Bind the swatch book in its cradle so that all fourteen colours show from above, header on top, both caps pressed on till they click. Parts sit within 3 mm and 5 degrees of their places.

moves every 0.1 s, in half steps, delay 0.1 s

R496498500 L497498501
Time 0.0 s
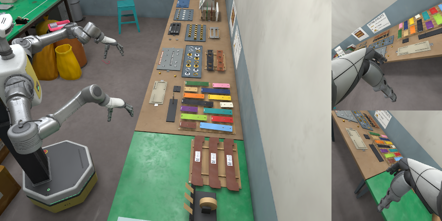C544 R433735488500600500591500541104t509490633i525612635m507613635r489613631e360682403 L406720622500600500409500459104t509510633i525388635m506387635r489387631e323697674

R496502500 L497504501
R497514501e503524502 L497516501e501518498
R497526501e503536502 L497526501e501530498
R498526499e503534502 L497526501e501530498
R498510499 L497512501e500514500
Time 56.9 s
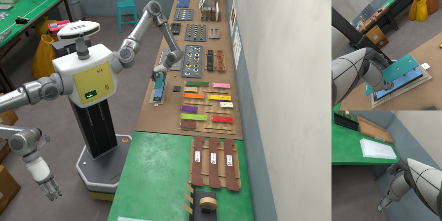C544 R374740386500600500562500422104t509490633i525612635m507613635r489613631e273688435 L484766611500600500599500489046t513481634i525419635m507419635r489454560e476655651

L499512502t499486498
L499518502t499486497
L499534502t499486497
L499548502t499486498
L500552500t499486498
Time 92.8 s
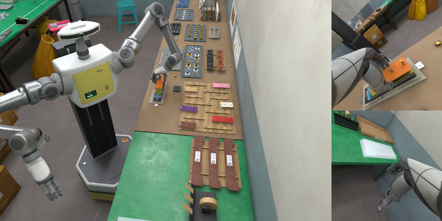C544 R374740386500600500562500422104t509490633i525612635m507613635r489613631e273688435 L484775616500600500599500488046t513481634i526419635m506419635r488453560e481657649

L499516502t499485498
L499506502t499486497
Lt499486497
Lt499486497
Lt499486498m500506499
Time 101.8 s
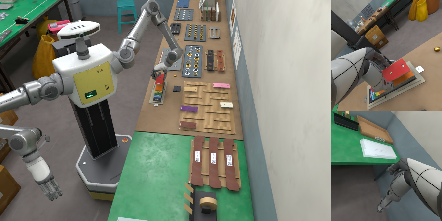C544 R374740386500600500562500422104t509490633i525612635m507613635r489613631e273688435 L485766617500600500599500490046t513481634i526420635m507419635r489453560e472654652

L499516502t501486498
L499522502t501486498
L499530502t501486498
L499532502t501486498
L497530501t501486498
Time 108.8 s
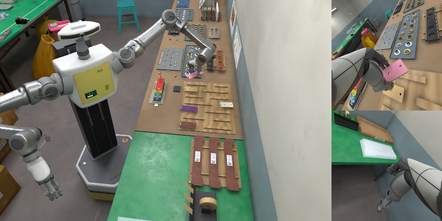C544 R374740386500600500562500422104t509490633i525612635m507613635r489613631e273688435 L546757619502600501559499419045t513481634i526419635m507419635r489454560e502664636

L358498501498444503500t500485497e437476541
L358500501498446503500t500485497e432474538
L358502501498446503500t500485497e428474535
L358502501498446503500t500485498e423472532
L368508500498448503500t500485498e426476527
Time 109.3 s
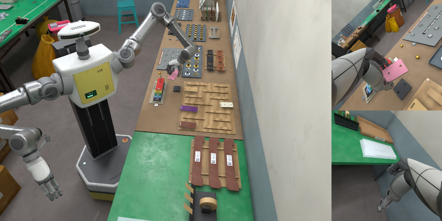C544 R374740386500600500562500422104t509490633i525612635m507613635r489613631e273688435 L505758619502600501592499462045t513481634i526419635m507419635r489453561e479655649

L384512501498454503500t500485498e434482523
L416518502498466503500t500485497
L447522502498480503500t499485497
L474516500498490503500t499485497
L490508501t499485498
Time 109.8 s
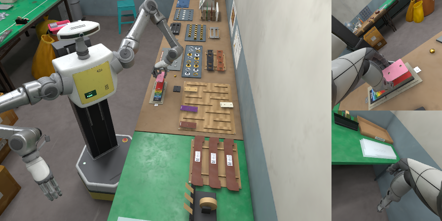C544 R374740386500600500562500422104t509490633i525612635m507613635r489613631e273688435 L485762619500600500599500487045t513481634i526419635m507419635r489453561e469652652

L496502502t499485498
Lt499485498
Lt499485497
Lt499485497
L499500502t499485497
L499508502500498500500t499485498
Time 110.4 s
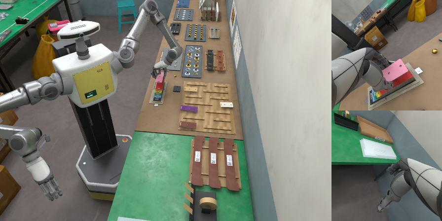C544 R374740386500600500562500422104t509490633i525612635m507613635r489613631e273688435 L485763619500600500599500488045t513481634i526419635m507419635r489453561e469652652

L499516502t499485498
L499516502500498500500t499485498
L500514500t499485497
L497514501t499485497
L497518501t499485497
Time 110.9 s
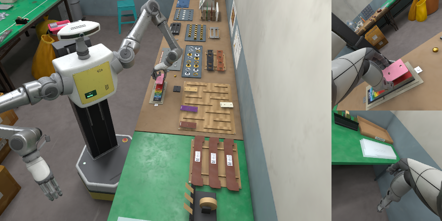C544 R374740386500600500562500422104t509490633i525612635m507613635r489613631e273688435 L485767619500600500599500489045t513481634i526419635m507419635r489453561e473654651

L499532502t499485497
L499542502t499485498e545508481
L499534502t499485498e538504481
L499516502t499485498
Lt498485497
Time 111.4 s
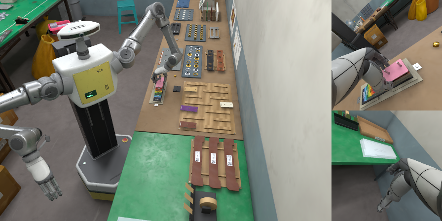C544 R374740386500600500562500422104t509490633i525612635m507613635r489613631e273688435 L485775619499600500599501489045t513481634i526419635m507419635r489453561e481655648

Lt498485497
Lt498485497
Lt498485497
Lt499489498i499505499m500505499
L499502502t499496500i500502500m500502500
Lt500501500i500499500m500499500
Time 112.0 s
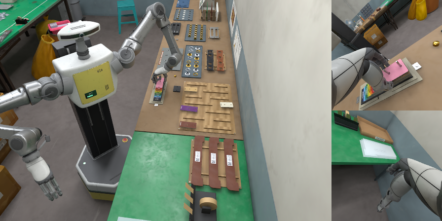C544 R374740386500600500562500422104t509490633i525612635m507613635r489613631e273688435 L485775619500600500599500489046t513481634i526419635m507419635r489453561e481655648

hold
L499498502i500499500m500499500
L497494501t500501500i500499500m500499500
L498486499t500503500i500497500m500497500
L502464497500504500500t499506500i500493500m500493500r500501503
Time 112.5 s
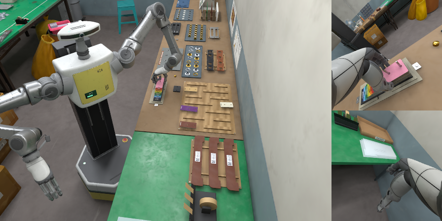C544 R374740386500600500562500422104t509490633i525612635m507613635r489613631e273688435 L485774619500600500599500489050t513483634i526417636m507417636r489453561e480655648

L510446487500510500500t499507500i500491500m500492500r500502506
L533446459500532500500t499504500i500494500r500503507
L556456429500552500500r500501506e554522482
L570472414500562500500r500501504e586540469
L573486413500566500500r500500503e600548454
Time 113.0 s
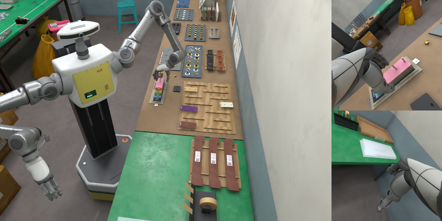C544 R374740386500600500562500422104t509490633i525612635m507613635r489613631e273688435 L493762608500600500593500462065t512490634i526409636m507409636r489456569e487657645

L570494414501566498500
L568496413501566498500
L567498412498566499500
L568502413498564499500
L567506415499564497500
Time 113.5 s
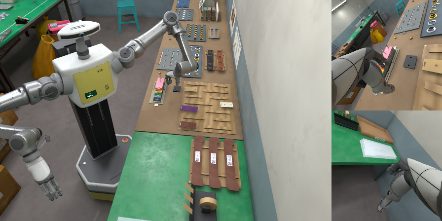C544 R374740386500600500562500422104t509490633i525612635m507613635r489613631e273688435 L512761584499600500554500416065t512490634i526409636m507409636r489456571e511669628

L567512415501566498500
L568518413499566497500
L566528416499564497500
L557548427499554497500e540530421
L545566443498544499500e532534430
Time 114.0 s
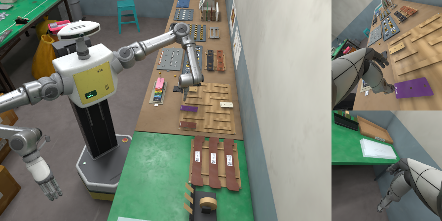C544 R374740386500600500562500422104t509490633i525612635m507613635r489613631e273687435 L531767561499600500497500400065t512490634i526409636m507409636r489456571e525678606

L527562468498528499500
L511550490499512497500
L502530501
L499512502
hold
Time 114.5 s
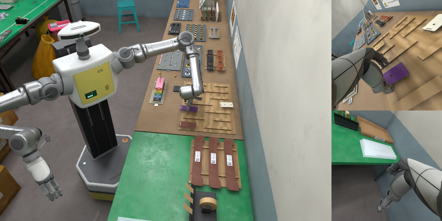C544 R374740386500600500562500422104t509490633i525612635m507613635r489613631e273687435 L536780555500600501480501402065t512490634i526409636m507409636r489456571e528684599

hold
L502516501t500498500i500501500m500502500
L502528501t501495500i500505500m500505500
L500522500t501492500i500508500m500509500
Lt502490500i500510500m500510500
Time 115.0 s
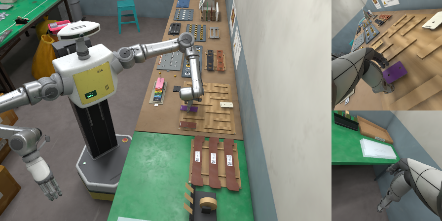C544 R374740386500600500562500422104t509490633i525612635m507613635r489613631e273687435 L536784555500600501480501402058t512487634i526412636m507412636r489456571e529686598

Lt501496500i500505500m500505500
Lt500502500i500505500m500501500
Lt500496499i499502499m500503499
L499498502t501489498i499504499m500505498r500500497
L499494502t501484498i499505499m500506498
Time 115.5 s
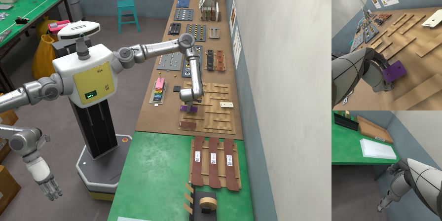C544 R374740386500600500562500422104t509490633i525612635m507613635r489613631e273687435 L536784554500600500480500402047t513482634i526419635m507419635r489456571e529686598

L499484502t501486498r500500497
L498460503t501486498i500507499m500508498r500500497
L493434507500496500500t501486498r500500497
L477414530500480500500t501486498r500500497
L458406552500462500500t501486498i499507499r500499497
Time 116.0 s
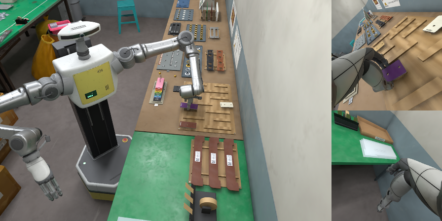C544 R374740386500600500562500422104t509490633i525612635m507613635r489613631e273687435 L536776555500600500482500402045t513481634i526419635m507419635r489456566e527682601

L443424573500448500500t501486498r500499497
L434450586499440502500t501486498r500499497
L431470591501436503500t501486498
L428482592501434503500t501486498r500499498
L430490590501434503500t501485498
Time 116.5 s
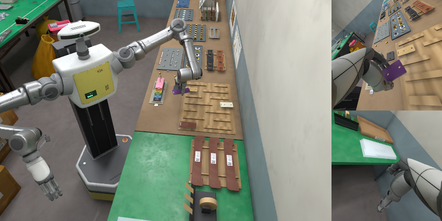C544 R374740386500600500562500422104t509490633i525612635m507613635r489613631e273687435 L519758576501600500534499406045t513481634i526419635m507419635r489455561e512669626

L428492592502434501500t501485498r500499499
L428496592502434501500t501485497e414460574
L427498591499434502500t501486497
L427500591499434502500t501486497
L430502590501434503500t501486498
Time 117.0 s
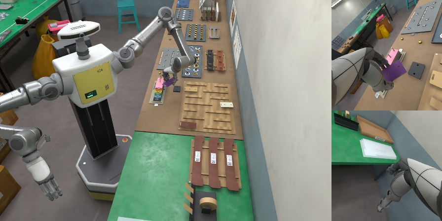C544 R374740386500600500562500422104t509490633i525612635m507613635r489613631e273688435 L500757600501600500581499442045t513481634i526419635m507419635r489454560e487657645

L434508584499440502500t501486498e401462537
L443512573500448500500t500486498e415474530
L459520555500462500500t501485498e447488517
L474522534502476501500t501485498e479496508
L488516516502488501500t500485498
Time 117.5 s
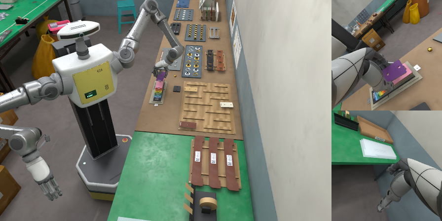C544 R374740386500600500562500422104t509490633i525612635m507613635r489613631e273688435 L486760618501600500599499483045t513481634i526420635m507419635r489454560e470651651

L496506507t500486498
Lt500486498
Lt500485497
L499500502t500485498m499507499
L499500502t500485498
